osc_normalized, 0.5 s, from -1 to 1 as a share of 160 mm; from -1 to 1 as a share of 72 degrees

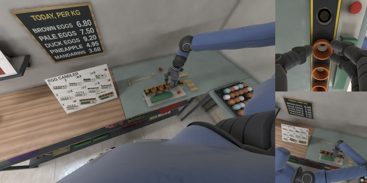R 580 -407 95, 1 6 -100, -100 -8 -1, 35, tips 0 -29 176, 15 28 177, -15 29 178. Base. Head -14 56. Camera 125 -26 788, 54 -13 -83, -25 -97 0

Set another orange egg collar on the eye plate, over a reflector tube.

[0.000, 0.000, 0.003, 0.000, 0.000, 0.000, 0.42, 0.000, -0.076, 0.014, 0.000, 0.063, 0.010, 0.000, 0.067, 0.013, 0.000, 0.000, 0.000, 0.000, 0.000]
